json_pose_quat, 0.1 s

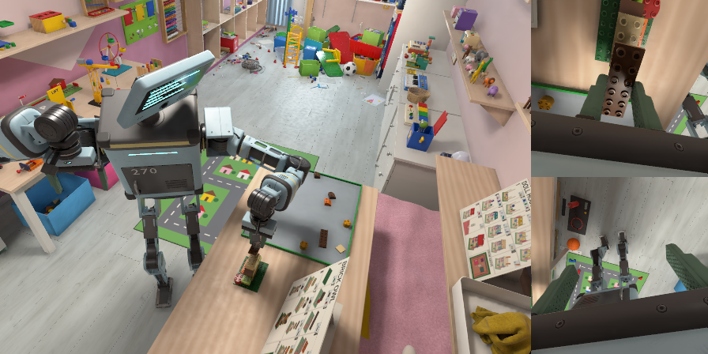R 400 -164 426, 0 0 -100, 0 -100 0, 110. L 441 348 143, -2 0 -100, -52 -85 1, 31. Base. Camera 1150 167 1081, -73 19 -65, 19 98 8
{"right": {"position": [0.400, -0.164, 0.426], "rotation": [0.000, -1.000, 0.000, -0.001], "gripper": 0.110}, "left": {"position": [0.441, 0.348, 0.143], "rotation": [0.002, 0.962, -0.271, -0.009], "gripper": 0.031}, "base": [0.000, 0.000, 0.000]}

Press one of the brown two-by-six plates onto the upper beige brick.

{"right": {"position": [0.400, -0.164, 0.425]}, "left": {"position": [0.470, 0.329, 0.132], "rotation": [0.001, 0.964, -0.267, -0.003], "gripper": 0.000}}
